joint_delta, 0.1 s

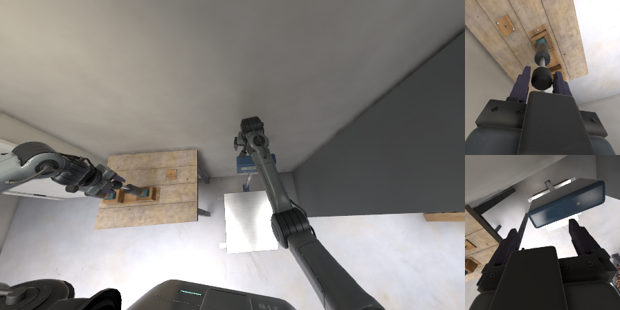R joints 28 -12 -22 62 2 -93 23, 552 -12 203, 0 0 -100, 0 -100 0, 94. L joints 21 97 -52 118 -59 -9 -2, 277 493 287, 0 0 -100, -92 40 0, 44. Torso joints 618. Base. Camera 215 8 965, 36 5 -93, 15 -99 0

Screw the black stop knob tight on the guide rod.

L505499497499497500792500 B500500500
